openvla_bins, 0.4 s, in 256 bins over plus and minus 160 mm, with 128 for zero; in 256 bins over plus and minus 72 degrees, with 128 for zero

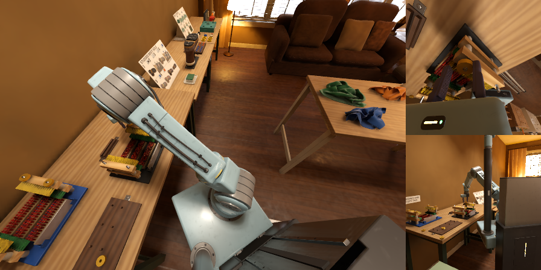R -369 -74 702, 0 59 81, 67 -60 43, 41. Camera 1465, 0 -59 -81

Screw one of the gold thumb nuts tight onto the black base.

127 124 130 128 115 110 145
